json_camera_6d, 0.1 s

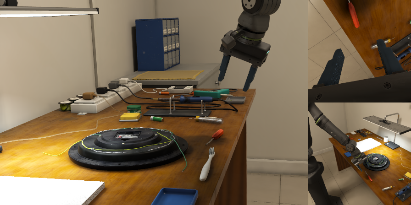R 209 -56 1138, -19 83 52, -86 -40 33, 60. Camera 326, -5 -98 -19
{"arm": {"position": [0.209, -0.056, 1.138], "rotation": [-0.479, 0.386, -0.789, -0.858, -0.397, 0.327], "gripper": 0.060}}

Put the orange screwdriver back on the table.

{"done": true}
